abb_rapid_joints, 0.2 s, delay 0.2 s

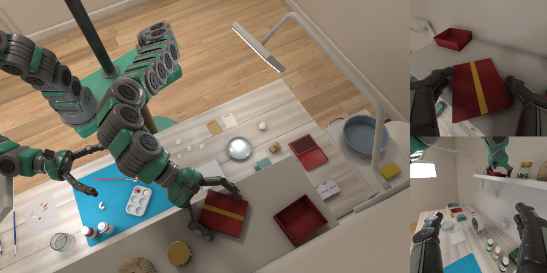R joints 41 3 23 34 50 18 -49, 532 -243 1171, 68 73 -7, 74 -67 13, 126, tips 0 -75 146, 12 74 147, -12 74 147. L joints -6 21 -17 -2 -36 30 135, 864 -56 1248, 80 33 -50, 32 -94 -10, 99, tips 0 60 146, 12 -51 147, -12 -62 147. Camera 972 -145 1938, -38 24 -89, 61 79 -5
T_ROB_R: MoveAbsJ [41.4,2.8,23.4,33.7,50.3,18.5,-48.5], vmax, fine, tool0;
T_ROB_R: g_MoveTo 126.1;
T_ROB_R: Set_thumb [0.0,-74.9,145.6];
T_ROB_R: Set_index [11.5,73.6,146.7];
T_ROB_R: Set_middle [-11.5,73.6,146.7];
T_ROB_L: MoveAbsJ [-6.0,20.6,-16.8,-2.4,-35.5,30.1,135.1], vmax, fine, tool0;
T_ROB_L: g_MoveTo 99.4;
T_ROB_L: Set_thumb [0.0,59.6,145.6];
T_ROB_L: Set_index [11.5,-51.2,146.9];
T_ROB_L: Set_middle [-11.5,-62.4,146.6];

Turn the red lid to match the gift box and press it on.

T_ROB_L: MoveAbsJ [-7.5,20.7,-16.0,-2.5,-36.2,30.1,134.3], vmax, fine, tool0;
T_ROB_L: g_MoveTo 110.6;
T_ROB_L: Set_thumb [0.0,69.7,143.5];
T_ROB_L: Set_index [11.5,-61.3,146.8];
T_ROB_L: Set_middle [-11.5,-63.2,146.6];
